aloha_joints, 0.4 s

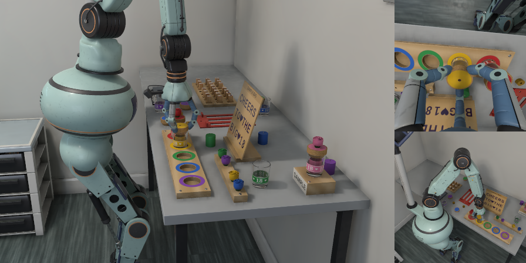R joints 51 30 134 27 13 -142, 201 -276 84, 1 0 -100, 43 90 0, 40, tips 0 -25 144, 21 10 143, -32 17 146. Torso joints 290. Base. Camera 41 -1601 594, 15 92 -37, 99 -16 1
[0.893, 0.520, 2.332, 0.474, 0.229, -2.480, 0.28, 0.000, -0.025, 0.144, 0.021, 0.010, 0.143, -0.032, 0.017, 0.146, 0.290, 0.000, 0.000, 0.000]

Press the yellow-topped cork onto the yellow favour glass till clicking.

[0.895, 0.497, 2.331, 0.400, 0.257, -2.411, 0.18, 0.000, -0.004, 0.134, -0.007, -0.003, 0.127, 0.007, -0.005, 0.126, 0.290, 0.000, 0.000, 0.000]
